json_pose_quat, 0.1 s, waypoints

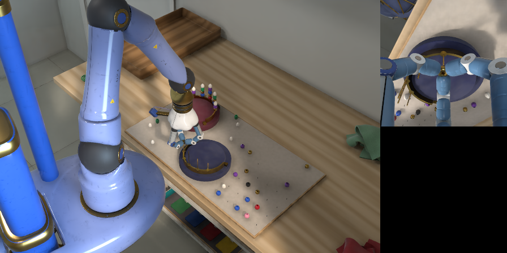R 348 99 84, 1 1 -100, 95 33 1, 8, tips 0 -13 131, 10 6 132, -10 6 132. Base. Camera -158 -833 1141, 36 64 -68, 86 -50 -1
{"arm": {"position": [0.348, 0.099, 0.084], "rotation": [0.001, 0.581, 0.814, 0.004], "gripper": 0.008, "thumb": [0.000, -0.013, 0.131], "index": [0.010, 0.006, 0.132], "middle": [-0.010, 0.006, 0.132]}, "base": [0.000, 0.000, 0.000]}

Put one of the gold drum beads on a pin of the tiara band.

{"arm": {"position": [0.347, 0.098, 0.075], "rotation": [0.000, 0.585, 0.811, 0.005], "gripper": 0.000, "thumb": [0.000, -0.009, 0.129], "index": [0.003, 0.002, 0.127], "middle": [-0.003, 0.002, 0.127]}}
